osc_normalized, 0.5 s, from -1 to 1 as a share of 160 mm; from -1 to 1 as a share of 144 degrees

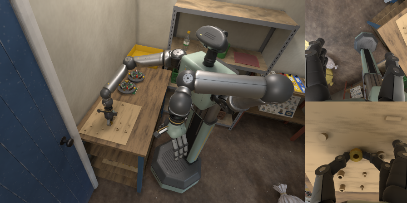R 577 -324 29, 0 0 -100, -61 -79 0, 23, tips 0 -21 145, 23 82 143, 0 19 146, -23 87 142. L 494 266 508, 0 0 -100, 0 -100 0, 126, tips 0 76 145, 23 -74 147, 0 -74 147, -23 -74 147. Base. Camera 809 546 1135, -42 -58 -70, -85 52 8

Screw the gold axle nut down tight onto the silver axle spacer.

[-0.154, -0.145, 0.413, 0.000, 0.000, 0.000, 0.87, 0.000, 0.000, 0.000, 0.000, 0.000, 0.000, 0.000, 0.000, 0.000, 0.000, -0.008, 0.001, 0.000, 0.000, 0.000, 0.000, 0.000, 0.000, -1.00, 0.000, 0.000, 0.000, 0.000, 0.000, 0.000, 0.000, 0.000, 0.000, 0.000, 0.000, 0.000, 0.000, 0.000, 0.000]
